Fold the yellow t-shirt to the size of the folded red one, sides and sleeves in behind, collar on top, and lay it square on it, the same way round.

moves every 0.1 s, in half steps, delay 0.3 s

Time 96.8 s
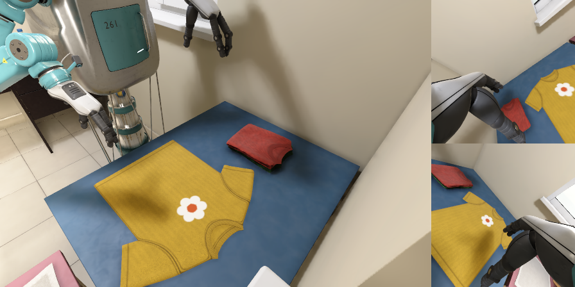C541 R426593364500600500585500448096t515488623i521606624m504606625e338573379 L495549401500600500415500552096t515512623i521394624m504394625e499510483

hold
R500504500 L500504500
R500516500e499512498 L500516500e502502501
R500530500e499528496 L502532499e504512501
R500542500e499538496 L502544499e508526498
R501554498501500502500e498540499 L502552499e508534498
R501560498e500540500 L500554500e510536497
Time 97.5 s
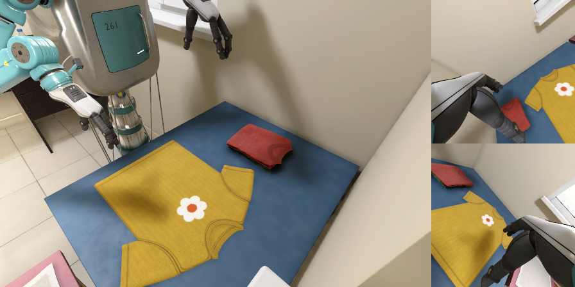C541 R426597364500600500585500448096t515488623i521606624m504606625e338576379 L495553401500600500415500552096t515512623i521394624m504394625e499511483

R501558498502500501500e502542499 L500550500e510536497
R502552499503500503500e505544496 L500544500501500502500e509538495
R504554499e505542496 L502542499e509538495
R504552499501500504500e505542496 L500542500e509536495
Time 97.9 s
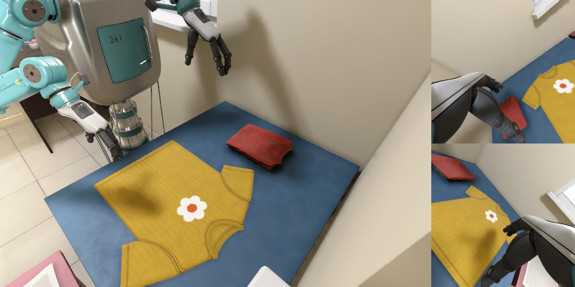C541 R427609364499600501585501448096t515488623i521606624m504606625e338585379 L496564401500600500415500552096t515512623i521394624m504394625e502519483

R502552499503500503500e505540496 L500542500e509534495
R502550499503500503500e505540496 L500538500e509534495
R501548498501500504500e505540496 L500538500e509534495
R502548499501500504500e505540496 L498536501e509532495
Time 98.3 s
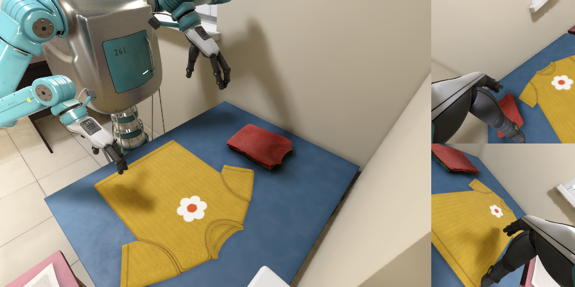C541 R427621364496600503585505448096t515488623i521606624m504606625e339594379 L496573401499600500415499552096t515512623i521394624m504394625e504527482

R502540499e505538494 L498530501e509528495
R500524500e504528493 L498516501499500498500e505516496
Re503510495 Le502502499
hold
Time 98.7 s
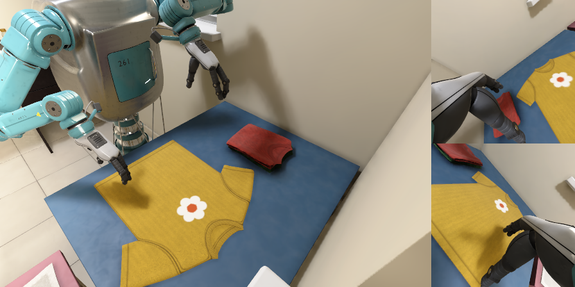C541 R427630363494600504585507448096t515488623i521606624m504606625e340600378 L495580401499600500415499552096t515512623i521394624m504394625e505532481

hold
hold
L502502499
B500497502
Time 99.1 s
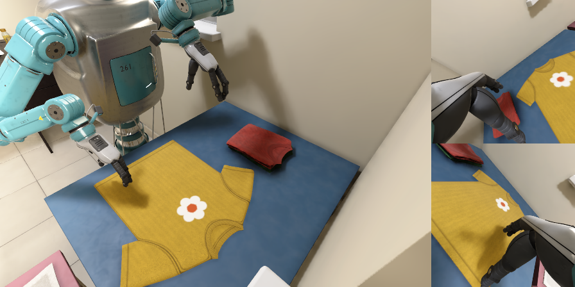C541 R427631363494600504585507448096t515488623i521606624m504606625e340604377 L495581401500600499415500552096t515512623i521394624m504394625e506534481

B502487508
B504473517
B506460526
B507450532
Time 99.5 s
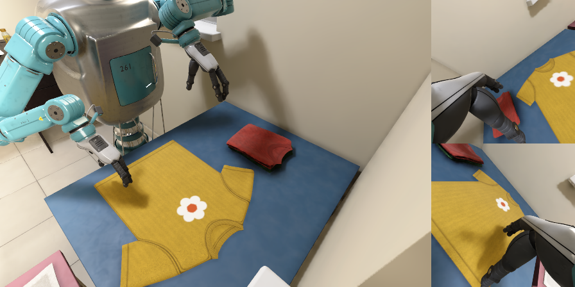C541 R427632363494600503585507448096t515488623i521606624m504606625e340604377 L495581401500600499414500552096t515512623i521394624m504394625e506534481

B508445536
B508444537
B508447534
B507455529
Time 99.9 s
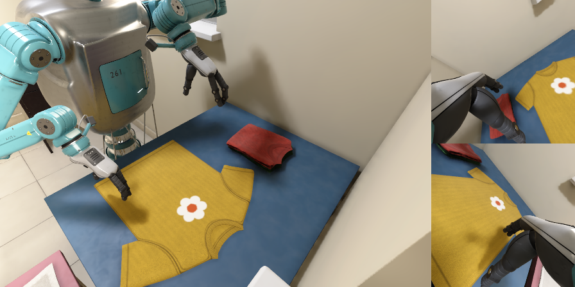C541 R430632348493600503589507456096t515488623i521606624m504606625e341604358 L494581392500600499410500544096t515512623i521394624m504394625e499534474

B505466522
B503480514
hold
hold
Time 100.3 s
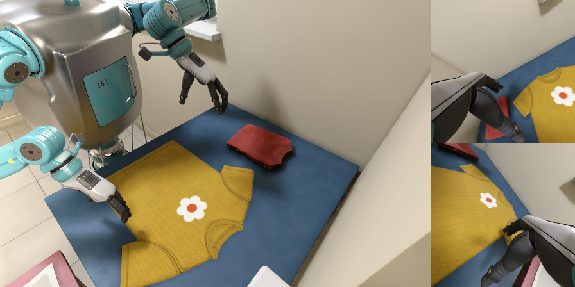C541 R434632331493600503593507465096t515488623i521606624m504606625e345604331 L494581381500600500406500535096t515512623i521394624m504394625e490534463

hold
hold
hold
hold
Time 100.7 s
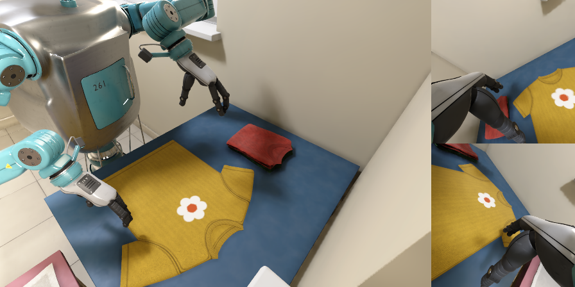C541 R435632330493600502594507466096t515488623i521606624m504606625e347604325 L494581381500600500406500533096t515512623i521394624m504394625e488534460

R519498493499490498500t500501500i500499500m500499500
R537496483499480496500t500506501i500494501m500493500
R546496478501476496500t500512501i500489501m500488500
R546496478501476496500t500515501i500486501m500488500
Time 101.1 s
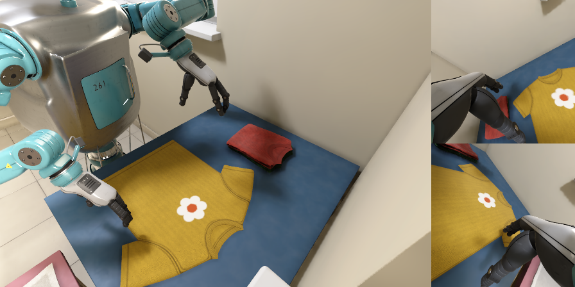C541 R436632330493600502594507467096t515488623i521606624m504606625e347604325 L494581380500600500406500534096t515512623i521394624m504394625e488534460

R544496479499478496500t500513500i500488500m500488500
R544496481499478496500t500512500i500489500m500488500
R546496478501476496500t500506500i500490500m500488500
R546496478501476496500t500506500i500496500m500495500
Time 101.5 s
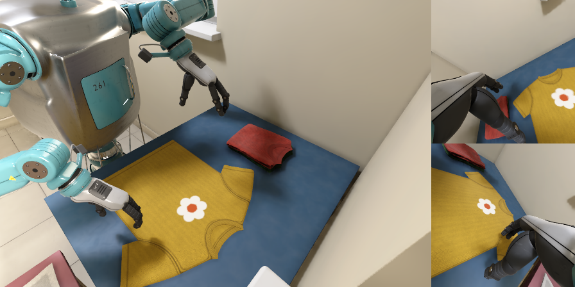C541 R445631325496600501599504484076t515502625i521592626m504594625e353601319 L494581380500600500406500534096t515512623i521394624m504394625e488534460

R544496479499476496500t500501500i500500499m500500499
R544498481499476496500t500509500i500496500m500498500
R545502483501476496500t500501500i500498500
R546508487501476498500t500505500i500496500
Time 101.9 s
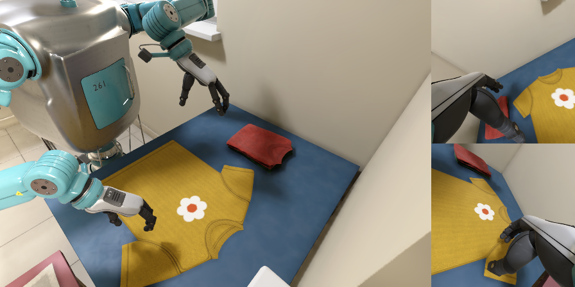C541 R455630320498600500600502502056t515511624i521582626m504582625e361599314 L494581380500600500406500534096t515512623i521394624m504394625e488534460

R548512486500476500500t500498500i500501500
R548512486500476500500i500501500
R548512486499476498500
R549512488499476498500
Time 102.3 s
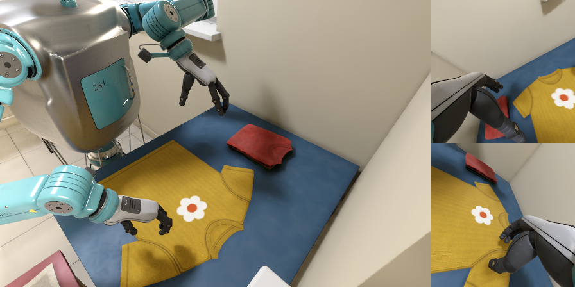C541 R466631316500600500598500522049t515515624i521579625m504580625e374598311 L494581380500600500406500534096t515512623i521394624m504394625e488534460

R548512486500476500500
R546512487500476500500
R548510486499476498500
R548510486499476498500
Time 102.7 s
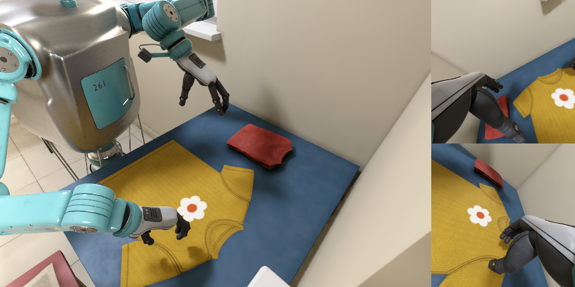C541 R476634314500600500593500537052t515513624i521580625m504580625e383599311 L494581380500600500406500534096t515512623i521394624m504394625e488534460

R548512486498476501500
R544510487498476501500
R527506494
R508502498500496500500
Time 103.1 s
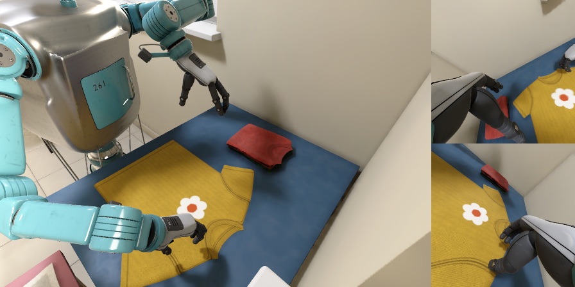C541 R486636311500600501584499554052t515513624i521580625m504580625e398597313 L494581380500600500406500534096t515512623i521394624m504394625e488534460

hold
hold
hold
L496504499499500502500
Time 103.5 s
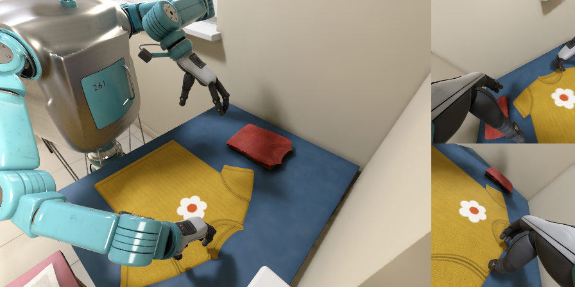C541 R491637310500600500579500561052t515513624i521580625m504580625e407595315 L494581380500600500406500534096t515512623i521394624m504394625e488534460

R500500500 L484514494496502509500
L470528490495504520500
L452540485492504531500e506526498
L432550480489504543500e506530498
L410554478488502553500e506542500
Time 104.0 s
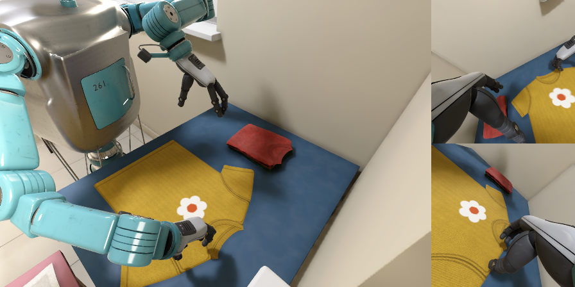C541 R491637310500600500579500561052t515513624i521580625m504580625e407594315 L493583380497600499406498534096t515512623i521394624m504394625e489535460

L391550477485500565500e506556500
L374542476482498576500e507566502
L364528477483492586500e506574505
L360506476484486596500e500582506
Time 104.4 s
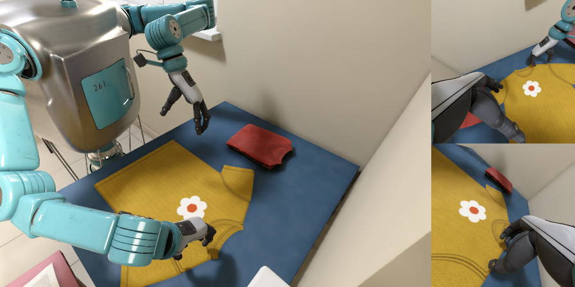C541 R491637310500600500579500561052t515513624i521580625m504580625e407595315 L477592375467594492411472537096t515512623i521394624m504394625e490542460

L359480474485480606500e494588508
L372456474490474615500e489596512
L399434473496468624500e481602514
L433418469505462632500e471604517
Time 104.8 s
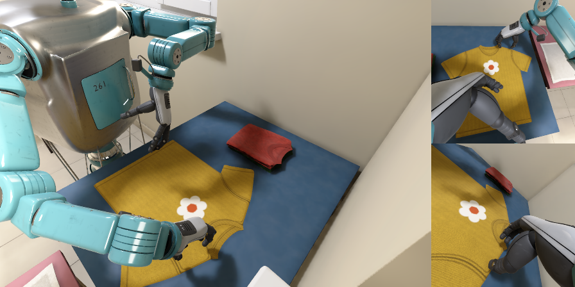C541 R491637310500600500579500561052t515513624i521580625m504580625e407595315 L447597370420556479441430539096t515512623i521394624m504394625e491557460

L474416466513458638500e464606519
L517430464524456641500e455606523
L550450458533456636500e454590520
L568474453540460626500e462558507
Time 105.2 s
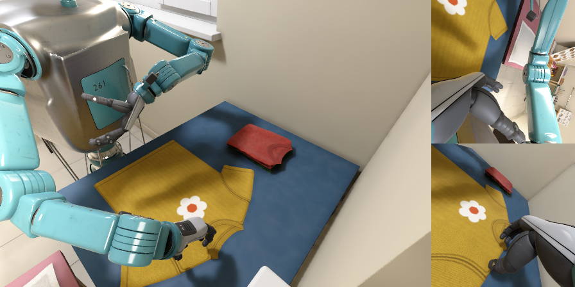C541 R491637310500600500579500561052t515513624i521580625m504580625e407594315 L424578362419464454520409535096t515512623i521394624m504394625e485583464

L573498450546466616500e476534496
L569528451552472608500
L558556456557474604500
L543580467562476599500e482514488
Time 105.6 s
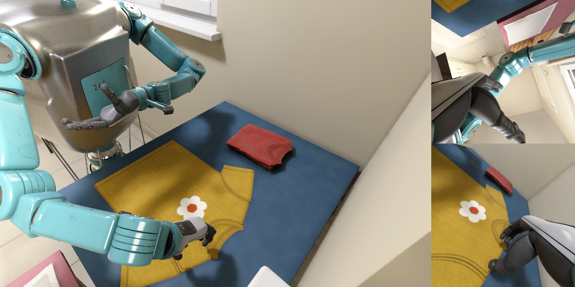C541 R491637310500600500579500561052t515513624i521580625m504580625e407594315 L435568353485433427577446533096t515512623i521394624m504394625e478595466

L521602479565480596500e482516488
L498616494568484591500e485514490
L477618509570486584500e486510487
L459608522569490574500e488504487
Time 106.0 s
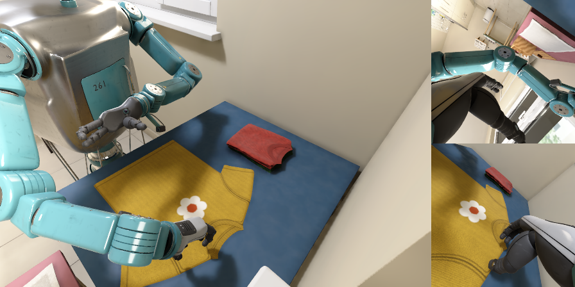C541 R491637310500600500579500561052t515513624i521580625m504580625e407594315 L450580343539480410592500540096t515512623i521394624m504394625e475599463

L447592532568494564500e497494482
L444572537565498552500e505484476
L448556542562502541500e511474472
L449542548559504531500e511470474
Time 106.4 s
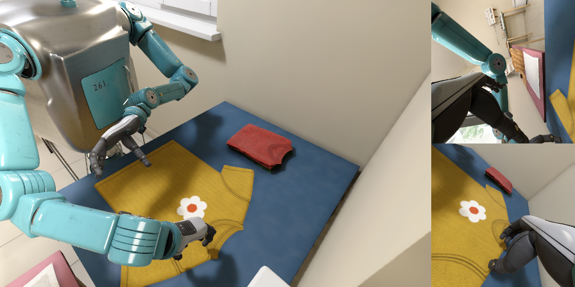C541 R491637310500600500579500561052t515513624i521580625m504580625e407594315 L446607344539550423576529558096t515512623i521394624m504394625e471602461

L452532551553504524500e509472474
L458524550550502521500e508476477
L466518547544502516500e505478480
L473512543537504512500e504480484
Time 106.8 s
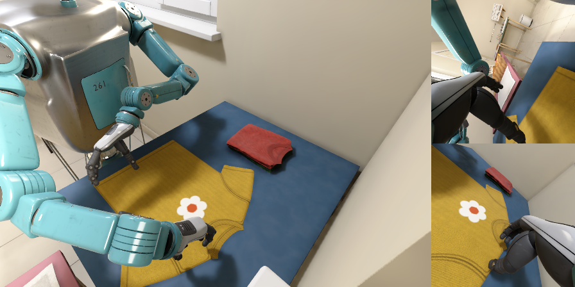C541 R491637310500600500579500561052t515513624i521580625m504580625e407594315 L434622355516588456567523570096t515512623i521394624m504394625e473597456

L476508538530504510500e502484487
L482504532525502507500
L490502522518502503500
L495500512509500502500
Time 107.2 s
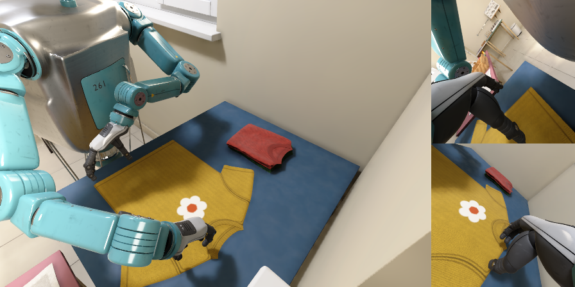C541 R491637310500600500579500561052t515513624i521580625m504580625e407594315 L425627367503599489567506574096t515512623i521394624m504394625e474592451

L499500502502500501500
L500500500
hold
hold
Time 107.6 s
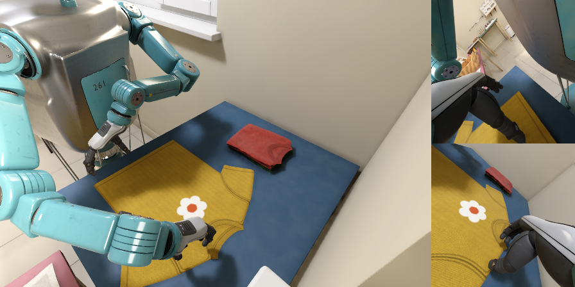C541 R491637310500600500579500561052t515513624i521580625m504580625e407594315 L423627372500600500567500574096t515512623i521394624m504394625e474591450

R500502500 L500506500t500495501i500505501m500506500e504494499
R500506500 L500514500t500489501i500511501m500511500e506492500
R500508500 L500516500t500489501i500512501m500512500
R500506500 L500516500t500487500i500512500m500512500
R498506501 L500516500t500488500i500511500m500512500
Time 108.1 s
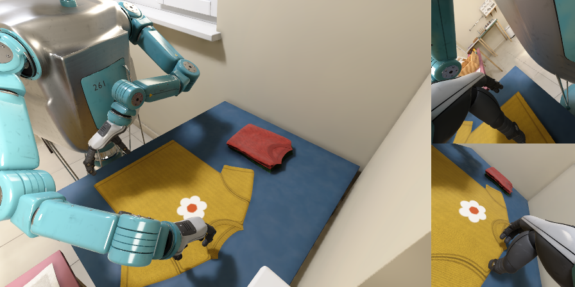C541 R491637310500600500579500561052t515513624i521580625m504580625e407594315 L422628372500600500568500574096t515511623i521396625m504395625e474591450

R498506501 L501516502t500488500i500511500m500512500
R500506500 L501516502t500495500i500502500m500502500
R500506500 L500516500t500485499i500509499m500504499
R500506500 L500518500t500497500i500503500m500503500
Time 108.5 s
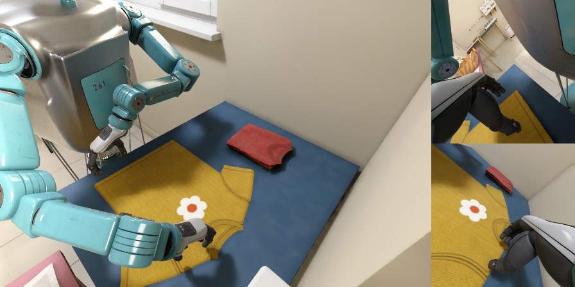C541 R491639310500600500579500561052t515513624i521580625m504580625e407595315 L422631372500600500568500574068t515495624i521412626m504411625e474591450

R500506500 L500518500t500491499i500507499m500506499
R500506500 L500516500t500504500i500498500m500502500
R498506501 L500516500i500498500
R500506500 L500516500m500499501
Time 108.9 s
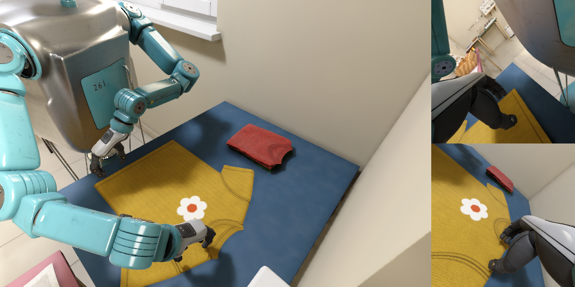C541 R491640310500600500579500561052t515513624i521580625m504580625e407595316 L422635372500600500568500574048t515483624i521421625m504418625e474593451

R500506500 L500516500
R500506500 L500516500
R500506500 L500516500
R500506500 L500516500
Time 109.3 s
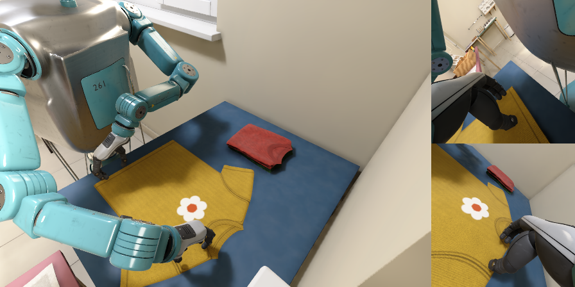C541 R490641310500600500579500561052t515513624i521580625m504580625e407596316 L422638372500600500568500574051t515486624i521420625m504420625e473594452

R500506500 L500514500
R498506501 L500512500
R500506500 L500510500
R500508500 L500508500
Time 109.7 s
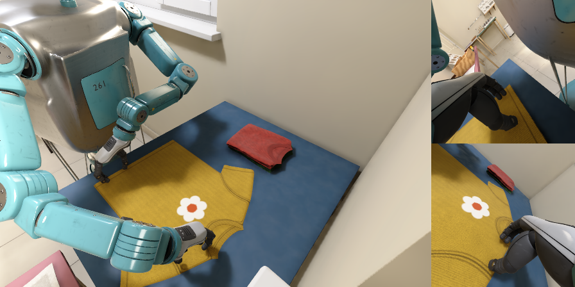C541 R490643310500600500579500561052t515513624i521580625m504580625e407596316 L422642372500600500568500574052t515486624i521420625m504420626e472596452

R500508500 L500508500
R500508500 L500508500
R500508500 L498508501
R500508500 L498506501
